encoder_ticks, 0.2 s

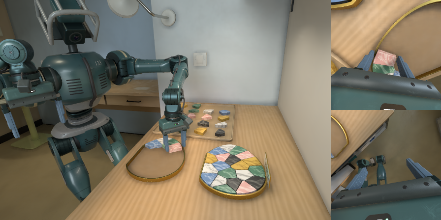R joints 114 66 -90 125 -69 102 -119, 340 -257 229, 0 0 -100, 0 -100 0, 110. L joints 91 33 -105 91 91 -76 36, 491 145 28, 0 0 -100, -38 -93 0, 64. Torso joints 334. Base. Camera 980 -355 444, -68 64 -35, 70 71 -7
3342,2797,1023,3468,1259,3208,696,110,3083,2424,858,3087,3079,1184,2457,64,334,0,0,2048

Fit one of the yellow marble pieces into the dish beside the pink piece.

3342,2797,1023,3468,1259,3208,696,110,3098,2425,868,3089,3095,1161,2449,73,334,0,0,2048
